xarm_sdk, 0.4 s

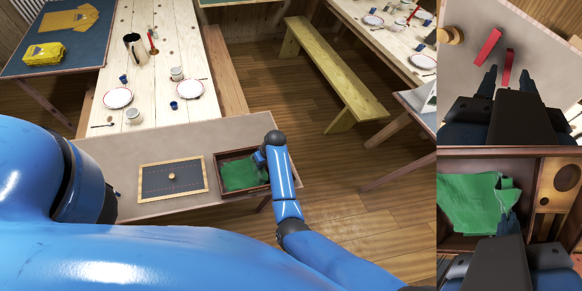R 502 -59 72, -3 5 -100, 63 -77 -6, 4. L 129 796 92, -10 10 -99, 70 71 0, 46. Base. Camera 95 20 867, 49 15 -86, 29 -96 0
right.set_servo_cartesian([501.5, -59.0, 71.8, -176.5, -0.6, 39.1])
right.set_gripper_position(33)
left.set_servo_cartesian([129.4, 796.1, 92.5, -179.9, -8.0, 135.4])
left.set_gripper_position(416)
base.move(0.0, 0.0, 0.0)

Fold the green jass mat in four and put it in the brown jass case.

right.set_servo_cartesian([510.2, -75.3, 43.0, -178.8, -0.4, 39.1])
right.set_gripper_position(43)
left.set_servo_cartesian([129.4, 796.3, 92.5, -180.0, -8.0, 135.3])
base.move(0.0, 0.2, 0.0)
